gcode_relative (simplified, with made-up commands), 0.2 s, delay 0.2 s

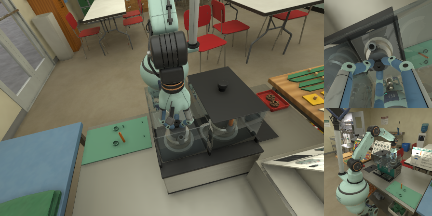R 536 -71 1007, 0 0 -100, -78 -62 0, 20, tips 0 -17 145, 20 6 146, -11 12 145. Base. Camera 868 -133 1418, -71 5 -70, 21 97 -15

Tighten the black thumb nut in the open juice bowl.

G91 G1 X-1.7 Y1.4 Z-1.0 A0.0 B0.0 C5.6 S5.1
M100 (index) -0.8 1.0 -0.3
M100 (middle) -0.8 -1.0 0.4
